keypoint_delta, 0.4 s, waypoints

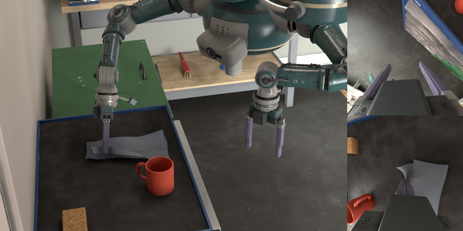R -246 1002 1490, -7 90 -42, -16 41 90, 3. L 220 916 1347, 0 100 0, -83 0 56, 80. Camera 1036, -2 51 86, 100 3 0

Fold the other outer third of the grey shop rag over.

R489515555514459446514475447 L500500500500500500500500500
